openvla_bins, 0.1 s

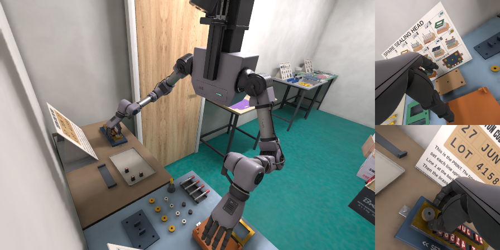R -506 72 1240, -8 86 51, -77 28 -58, 35, tips 13 20 125, 23 70 125, 5 69 126, -12 42 57, -28 40 52. L 100 346 606, -8 86 51, 69 -32 65, 96, tips 15 12 123, 26 -105 124, 5 -106 125, -16 -106 122, -40 -102 103. Base. Camera 795, 8 -86 -51

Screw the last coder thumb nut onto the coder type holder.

128 128 128 128 128 128 138 128 125 128 128 129 128 128 130 128 128 127 129 128 128 129 128 128 128 128 128 128 255 128 128 128 128 128 128 128 128 128 128 128 128 128 128 128 128 128 128
